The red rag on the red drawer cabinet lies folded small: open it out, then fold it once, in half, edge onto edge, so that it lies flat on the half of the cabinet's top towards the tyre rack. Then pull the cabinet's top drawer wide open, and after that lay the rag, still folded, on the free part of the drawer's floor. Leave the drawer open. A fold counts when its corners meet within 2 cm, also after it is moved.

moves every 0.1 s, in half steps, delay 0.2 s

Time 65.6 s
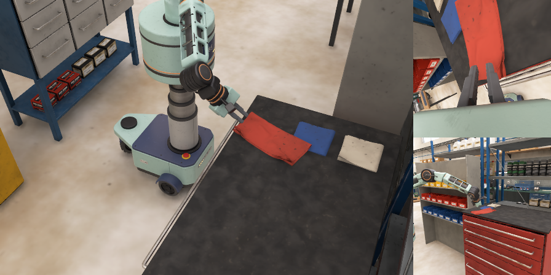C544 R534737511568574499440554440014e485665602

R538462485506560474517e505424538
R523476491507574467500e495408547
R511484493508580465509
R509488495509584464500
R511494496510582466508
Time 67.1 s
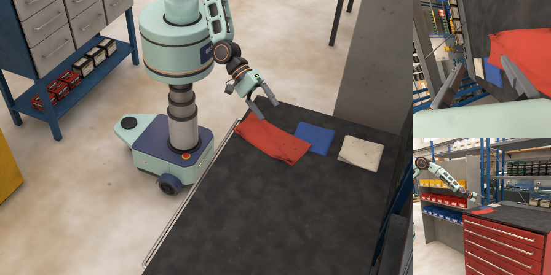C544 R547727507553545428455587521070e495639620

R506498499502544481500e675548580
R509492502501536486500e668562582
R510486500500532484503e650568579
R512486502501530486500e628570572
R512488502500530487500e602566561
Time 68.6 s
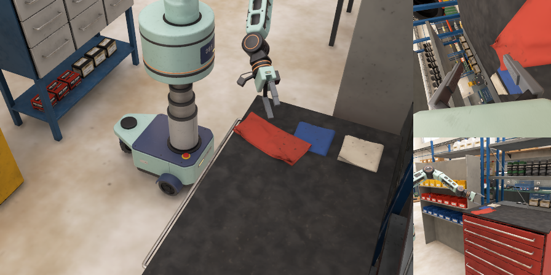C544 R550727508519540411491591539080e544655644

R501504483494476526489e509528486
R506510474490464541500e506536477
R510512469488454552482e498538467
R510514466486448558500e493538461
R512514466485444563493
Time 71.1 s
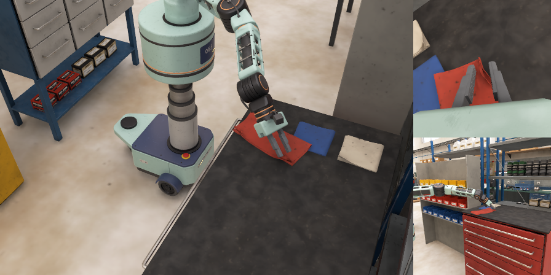C544 R559749478544567440419500441024e522698607

hold
hold
hold
hold
hold
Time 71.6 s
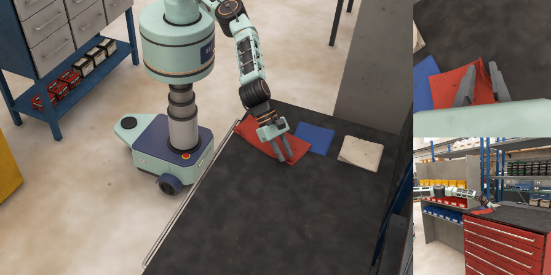C544 R561753477544567440419500441024e521700606

hold
R493498499e502504501
Re502504501
hold
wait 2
R503500500500500500490
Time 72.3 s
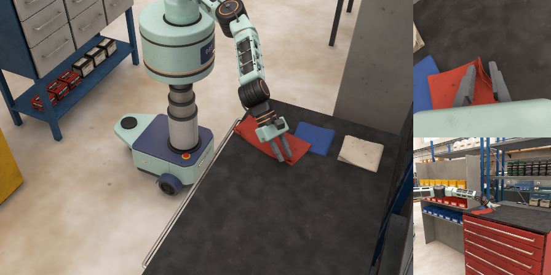C544 R560753477544567440419500441024e521701606

R506502499500500500483
R507504498
R507504498
hold
R503502500
hold
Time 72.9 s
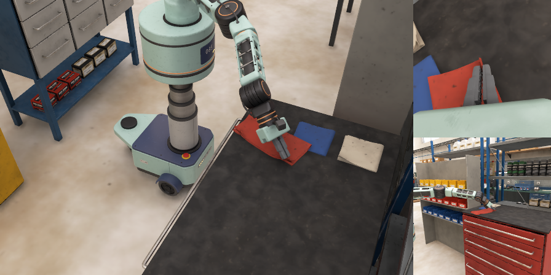C544 R561753477544567440419500441003e520702606

R500500500500500500495
hold
hold
hold
hold
hold
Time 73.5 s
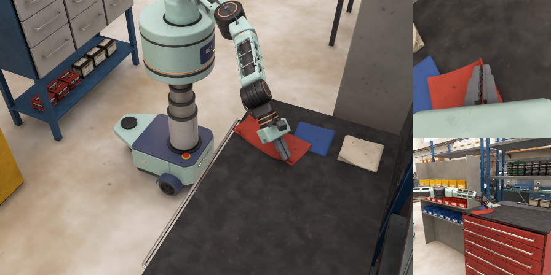C544 R561753477544567440419500441001e520702605

R502498501
R504498501
R510496500
R516500500
R516502500
R513504500
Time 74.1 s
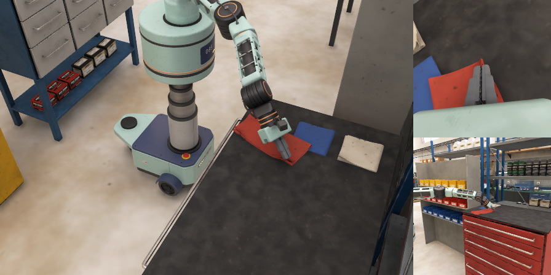C544 R562753477544567440419500441001e520702605

hold
hold
hold
hold
hold
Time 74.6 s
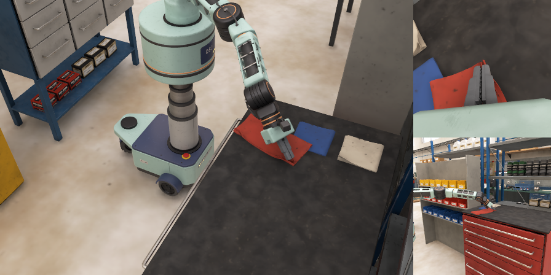C544 R565754477544567440419500441001e519704605

R500500500
R498500499
R497498500
R497498500500500500510
R499498502500500500507
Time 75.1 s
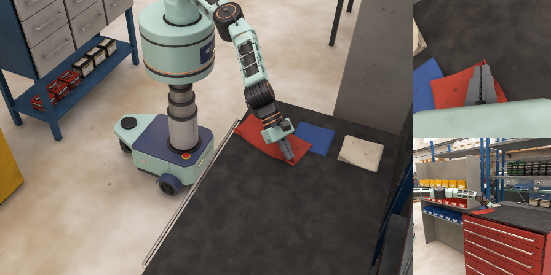C544 R564754477544567440419500441001e519704605

R499496504500500500512
R502496507
R498484509
R494466513
R485444521
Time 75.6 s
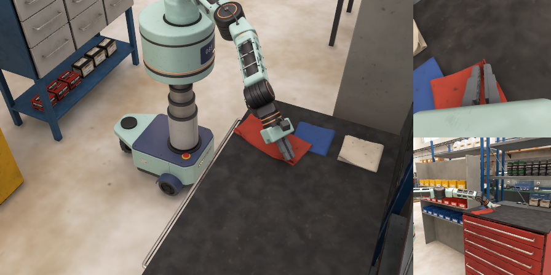C544 R564754477544567440419500441008e519703605

R481428536e560430544
R474420556e574414564
R469416578e583402582
R467424584500508490507
R471442572503524474500
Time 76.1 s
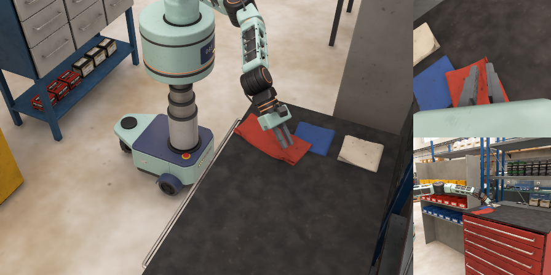C544 R561741484544567440419500441013e531689614

R477464553507542457516
R482480537509554445500
R485488531511560439518e532456552
R483488530511562436500e529460550
R483490527512562435509e526466547
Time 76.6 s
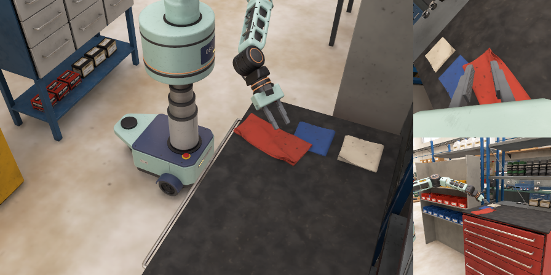C544 R556733495544557431410524463037e541675628

R486494527512562435500
R487496528511562436508
R487494531509562435500
R487496531509564435508
R487498531509564435500
